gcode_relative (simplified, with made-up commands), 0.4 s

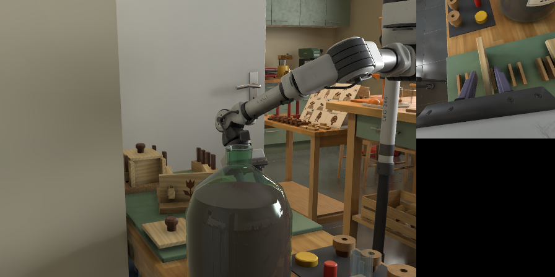R 746 3 81, 2 65 -76, 100 -2 0, 38. Base. Camera 1323 931 432, -43 -89 -18, -90 43 -1

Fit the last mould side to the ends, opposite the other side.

G91 G1 X0.0 Y0.7 Z-3.8 A0.3 B-0.4 C0.0 S6.6
